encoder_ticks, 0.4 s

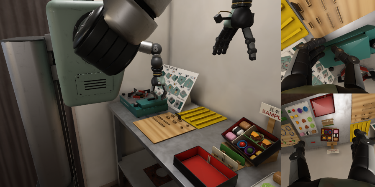R joints 140 13 -126 88 -72 49 67, 550 -102 1334, 0 0 -100, 0 100 0, 126, tips 0 -75 145, 23 74 147, 0 74 147, -23 74 147. L joints 79 67 -94 97 -71 -7 95, 501 415 986, 8 -3 -100, -91 41 -8, 16, tips 0 17 145, 23 -15 146, 0 -16 147, -23 -16 147. Torso joints 888. Base. Camera 8 -621 1432, 31 89 -34, 94 -34 -3
3639,2198,616,3045,1231,2602,2806,126,0,-75,145,23,74,147,0,74,147,-23,74,147,2942,2814,977,3156,1239,1969,3125,16,0,17,145,23,-15,146,0,-16,147,-23,-16,147,888,0,0,2048

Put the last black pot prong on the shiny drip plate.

3640,2199,617,3046,1230,2602,2807,126,0,-75,145,23,74,147,0,74,147,-23,74,147,2911,2612,984,3058,1236,1903,3507,16,0,17,145,23,-15,146,0,-16,147,-23,-16,147,888,0,0,2048
